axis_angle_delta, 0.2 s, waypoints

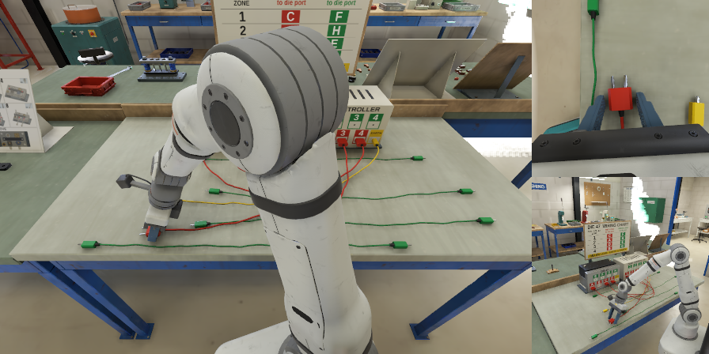R 451 290 17, 9 41 -91, 97 -23 -1, 46. Base. Camera 3 125 550, 70 -22 -68, -30 -95 0

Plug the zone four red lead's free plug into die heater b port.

position: 0.0 0.0 0.0; gripper: 0.6
base: 0.0 0.0 0.0
